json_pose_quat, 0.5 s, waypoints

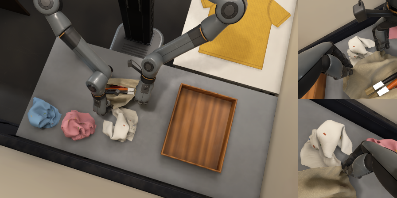R 606 102 57, -21 20 -96, 97 -11 -24, 0, tips 15 42 123, 23 47 124, 6 50 126, -13 48 121. L 526 231 131, 6 -16 -99, -99 -15 -4, 0, tips 17 -39 124, 24 -51 125, 6 -47 125, -13 -48 121. Base. Camera 721 349 1165, -19 -6 -98, -30 95 0
{"right": {"position": [0.606, 0.102, 0.057], "rotation": [0.147, -0.744, -0.652, 0.015], "gripper": 0.000, "thumb": [0.015, 0.042, 0.123], "index": [0.023, 0.047, 0.124], "middle": [0.006, 0.050, 0.126], "ring": [-0.013, 0.048, 0.121]}, "left": {"position": [0.526, 0.231, 0.131], "rotation": [0.041, 0.756, -0.649, 0.076], "gripper": 0.000, "thumb": [0.017, -0.039, 0.124], "index": [0.024, -0.051, 0.125], "middle": [0.006, -0.047, 0.125], "ring": [-0.013, -0.048, 0.121]}, "base": [0.000, 0.000, 0.000]}

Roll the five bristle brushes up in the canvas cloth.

{"right": {"position": [0.604, 0.097, 0.062], "rotation": [0.143, -0.739, -0.658, 0.011], "thumb": [0.021, 0.067, 0.112], "index": [0.023, 0.032, 0.117], "middle": [0.006, 0.039, 0.120], "ring": [-0.012, 0.048, 0.121]}, "left": {"position": [0.526, 0.230, 0.131], "thumb": [0.020, -0.068, 0.111], "index": [0.022, -0.032, 0.116], "middle": [0.006, -0.040, 0.120]}}
